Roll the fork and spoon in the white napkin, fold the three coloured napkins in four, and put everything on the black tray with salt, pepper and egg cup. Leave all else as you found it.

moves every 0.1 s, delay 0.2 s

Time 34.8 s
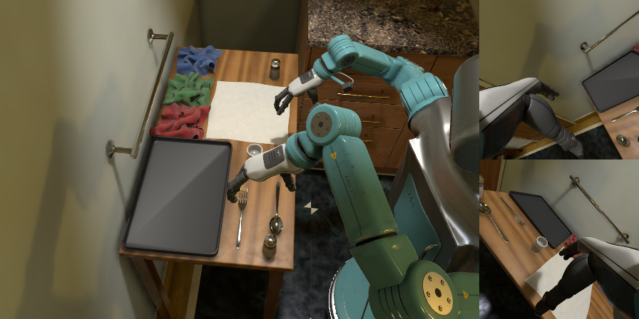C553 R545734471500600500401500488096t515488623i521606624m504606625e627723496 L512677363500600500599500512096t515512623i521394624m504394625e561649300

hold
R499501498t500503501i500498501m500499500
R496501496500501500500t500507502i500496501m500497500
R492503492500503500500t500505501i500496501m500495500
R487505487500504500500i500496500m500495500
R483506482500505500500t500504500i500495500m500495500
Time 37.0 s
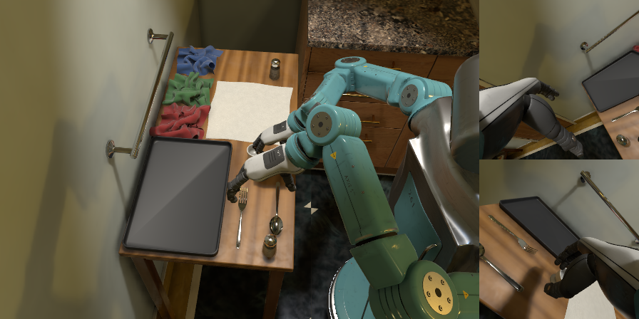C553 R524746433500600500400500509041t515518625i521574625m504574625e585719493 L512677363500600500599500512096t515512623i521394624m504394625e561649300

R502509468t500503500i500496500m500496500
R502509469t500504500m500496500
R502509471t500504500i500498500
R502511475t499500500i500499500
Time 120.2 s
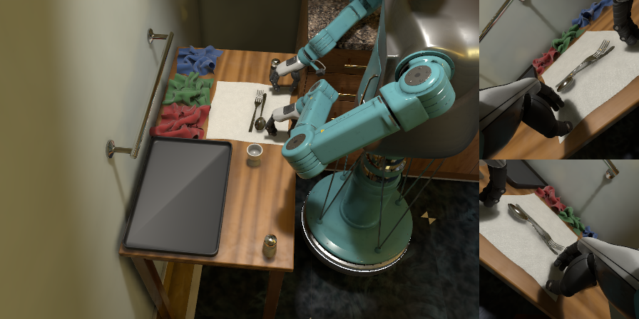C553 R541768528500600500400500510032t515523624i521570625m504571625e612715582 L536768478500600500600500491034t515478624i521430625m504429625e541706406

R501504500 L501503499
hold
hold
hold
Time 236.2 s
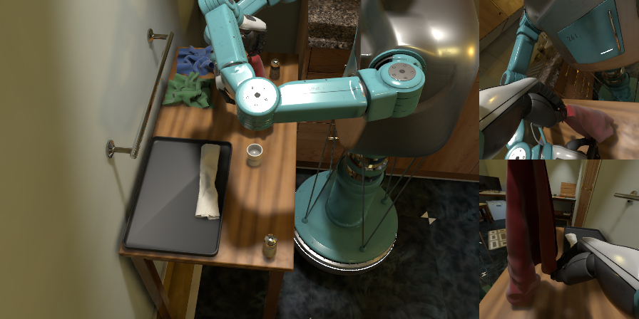C553 R501743489554582480465500406000t515543624i523550626m503545624e539683558 L510693486500600500423500436000t515456623i521444625m504446624e510664409

hold
hold
hold
hold
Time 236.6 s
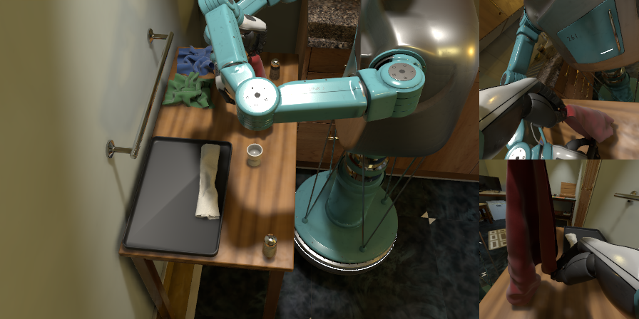C553 R501743489554582480465500406000t515543624i523550626m503545624e539683558 L510693486500600500423500436000t515456623i521444625m504446624e510664409

hold
hold
hold
hold
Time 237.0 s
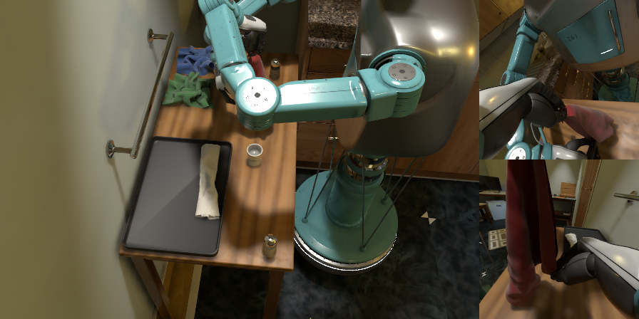C553 R501743489554582480465500406000t515543624i523550626m503545624e539683558 L510693486500600500423500436000t515456623i521444625m504446624e510664409

hold
hold
hold
hold
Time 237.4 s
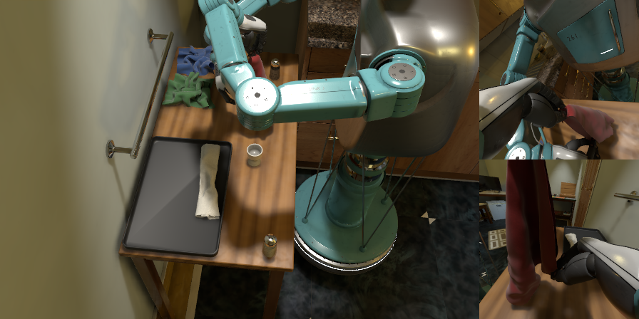C553 R501743489554582480465500406000t515543624i523550626m503545624e539683558 L510693486500600500423500436000t515456623i521444625m504446624e510664409

hold
hold
hold
hold
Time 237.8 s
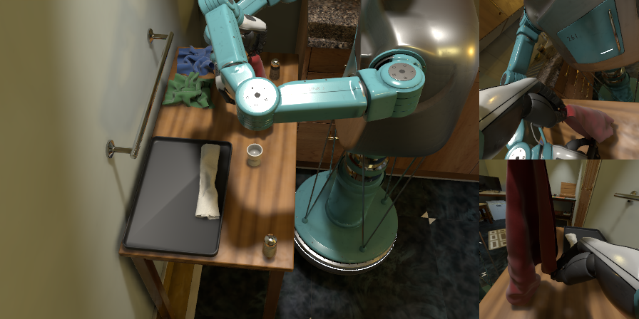C553 R501743489554582480465500406000t515543624i523550626m503545624e539683558 L510693486500600500423500436000t515456623i521444625m504446624e510664409

hold
hold
hold
hold
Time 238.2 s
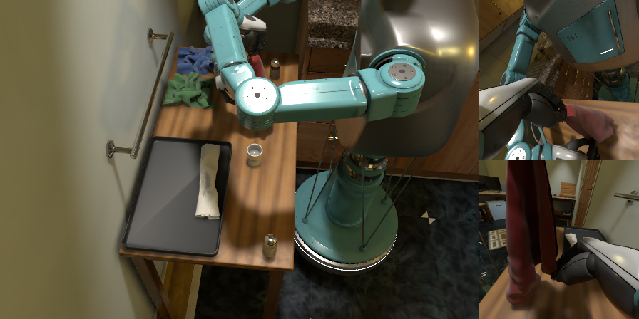C553 R501743489554582480465500406000t515543624i523550626m503545624e539683558 L510693486500600500423500436000t515456623i521444625m504446624e510664409

hold
hold
hold
hold
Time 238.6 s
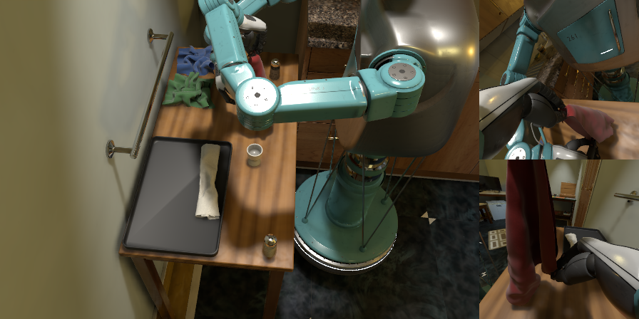C553 R501743489554582480465500406000t515543624i523550626m503545624e539683558 L510693486500600500423500436000t515456623i521444625m504446624e510664409

hold
hold
hold
hold
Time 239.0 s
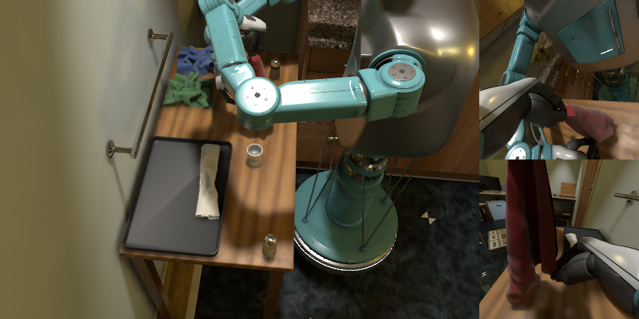C553 R501743489554582480465500406000t515543624i523550626m503545624e539683558 L510693486500600500423500436000t515456623i521444625m504446624e510664409

hold
hold
hold
hold
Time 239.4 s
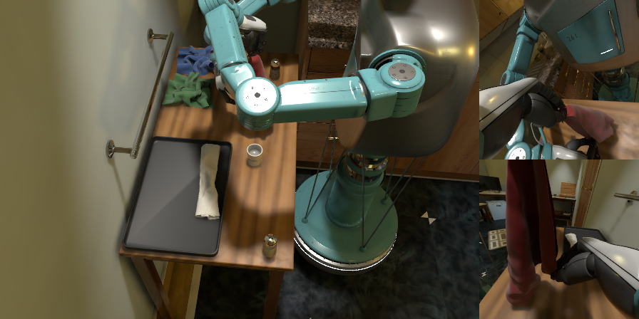C553 R501743489554582480465500406000t515543624i523550626m503545624e539683558 L510693486500600500423500436000t515456623i521444625m504446624e510664409

hold
hold
hold
hold
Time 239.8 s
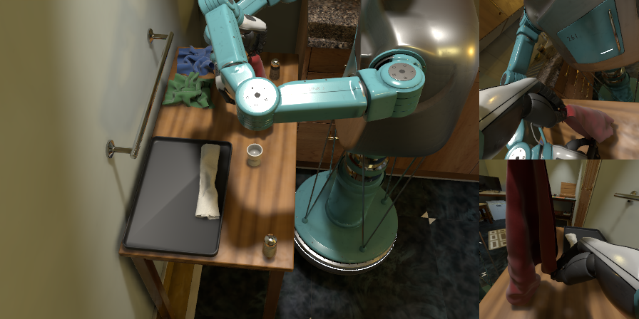C553 R501743489554582480465500406000t515543624i523550626m503545624e539683558 L510693486500600500423500436000t515456623i521444625m504446624e510664409

hold
hold
hold
hold
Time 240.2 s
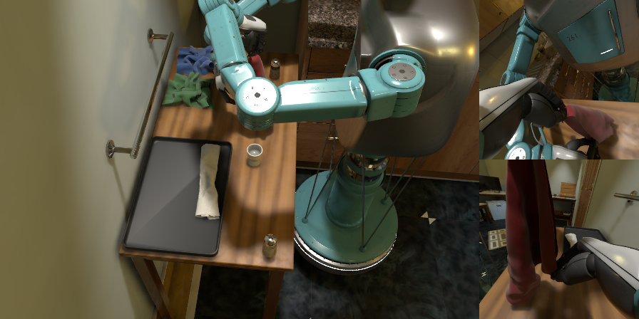C553 R501743489554582480465500406000t515543624i523550626m503545624e539683558 L510693486500600500423500436000t515456623i521444625m504446624e510664409

hold
hold
R500499503500501500500
R500497506501503501500 L499501499500498500500
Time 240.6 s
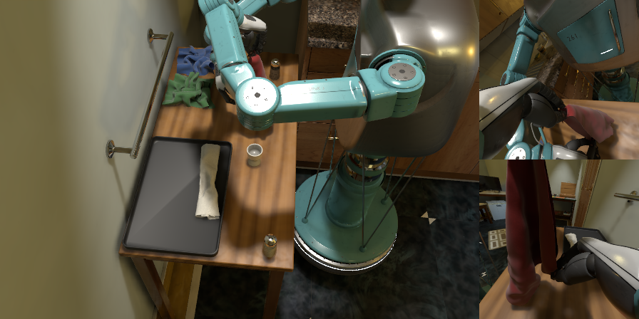C553 R501743489554582480465500406000t515543624i523550626m503545624e539683558 L510693486500600500423500436000t515456623i521444625m504446624e510664409

R499495512502507503500 L498502499500496500500
R499494517503510504500 L497503498500495500500
R500492521503512504500 L496504498500493500500
R500490523504513505500 L496504497500492500500
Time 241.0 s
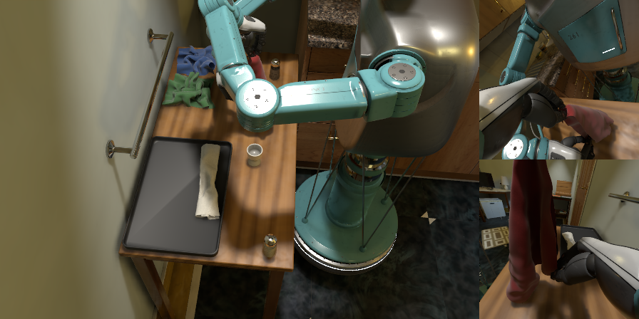C553 R501742493550584478459501409000t515543624i523550626m503545624e540682562 L509694486500600500426501433000t515456623i521444625m504446624e510665408

R500490524504514505500 L496504497500491500500
R500490524504514505500e516478530 L496504497500492500500
R500490525504514505500 L495505497500492500500
R500489525504514505500 L495504497500491500500
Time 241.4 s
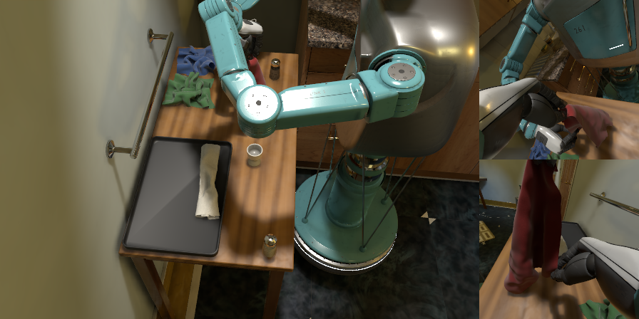C553 R501738503538589474440502420000t515544624i523550626m503545624e548673579 L507696485500600500435500424000t515456623i521444625m504446624e510666404

R500490524504514505500 L495504497500491501500
R500489523504514505500 L496504497500492501500
R501487521505514504500 L495505497500491500500
R501485518506514504500e511466510 L494506497500490500500
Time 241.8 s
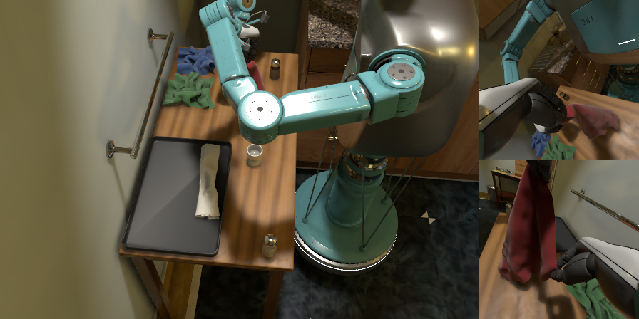C553 R500734512527592473427501432000t515544624i523550626m503545624e553666587 L505697484500600500444500417000t515456623i521444625m504446624e511667401

R501483515507514504500e508462505 L494507497500490500500
R502481513508514503500e508469504 L494508497500490500500
R503480512508514502500e510480505 L494509498500490500500e502501491
R502479511508514503500e510485505 L493509498500489500500i499508497
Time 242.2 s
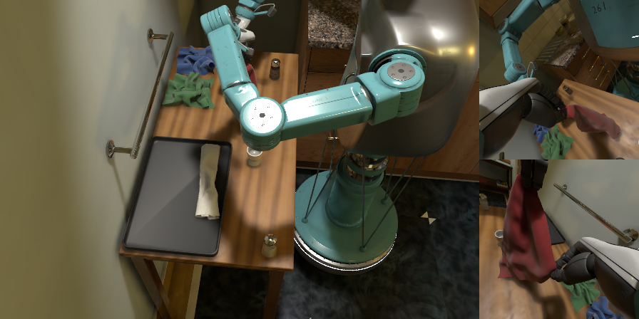C553 R500728520516596477414502448000t515544624i523550626m503545624e558653591 L503700482500600500456500410000t515456623i521444625m504446624e512667397

R501478511509514503500 L493508498500489500500t501493497
R501479511509514503500 L493509497500489500500
R501480511509514503500 L493509497500489500500
R501480510508514503500 L493508497500489500500
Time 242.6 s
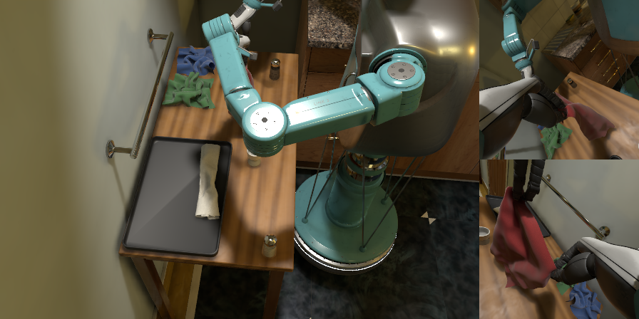C553 R501719525508599486406503467000t515544624i523550626m503545624e562646593 L500704481500600500470500405000t515456623i521443625m504446624e513668394

R501481509507513503500 L494508497500490500500
R501483508507511503500 L495507497500492500500
R501488506505508502500 L496505498500494500500
R501493505503505501500t503525488 L497503498500496500500t502490497i499510497m501504499
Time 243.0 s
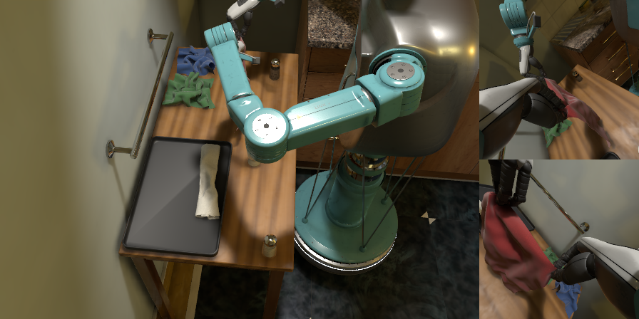C553 R501711529502600496401501486000t515544624i523551626m503545624e564641593 L497707480500600500485500401000t515456623i521443625m504445624e514669391

R501498503502502500500 L499502499t502487495i499511496m501505498
Lt503485494i499514495m501507497
R499500501 Lt503483492i499516493m500508496
Lt503481491i499517493m500509496
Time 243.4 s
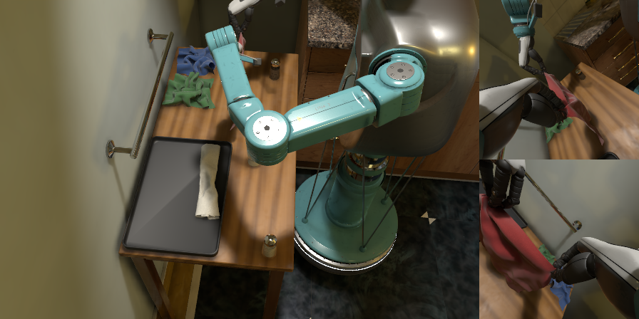C553 R501708531500600500400500492000t516545624i523551626m503543624e564639593 L497708480500600501490501401000t514455623i521443626m504444626e515670390

Lt504480490i499518492
Lm501509496
hold
hold
